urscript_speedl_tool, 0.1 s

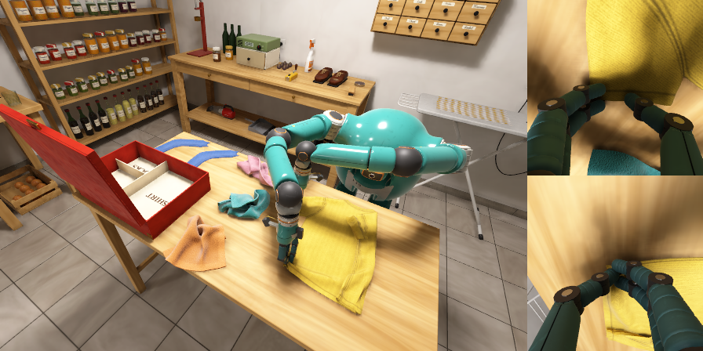R 106 683 434, 6 98 -21, 49 15 86, 0, tips 0 -4 144, 12 4 147, -12 5 146. L 168 696 713, 0 100 2, 0 2 -100, 23, tips 0 20 145, 12 -19 146, -12 -20 147. Base. Camera 714, 3 63 78, 100 -5 0

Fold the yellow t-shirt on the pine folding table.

speedl(in_tool([0.000, 0.000, 0.000, 0.00, 0.00, 0.00]), a=5) # right
rq_move(254) # right
set_thumb([0.000, 0.000, 0.000]) # right
set_index([0.000, 0.000, 0.000]) # right
set_middle([0.000, 0.000, 0.000]) # right
speedl(in_tool([0.000, 0.000, 0.000, 0.00, 0.00, 0.00]), a=5) # left
rq_move(206) # left
set_thumb([0.000, 0.013, 0.006]) # left
set_index([0.000, 0.000, 0.000]) # left
set_middle([0.000, 0.000, 0.000]) # left
set_base([0.000, 0.000, 0.00])
